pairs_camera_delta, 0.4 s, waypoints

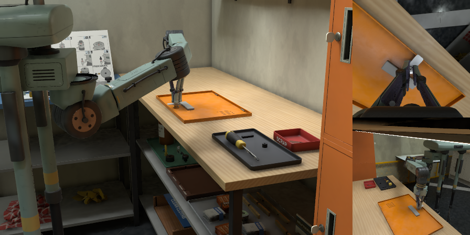R -1 -78 1787, 2 96 29, -84 -14 53, 6. Base. Camera 482, -2 -96 -29

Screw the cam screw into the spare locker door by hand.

position x=+0 y=+0 z=+0 rotation rx=+1.1 ry=+49.2 rz=+14.7 grip=-1
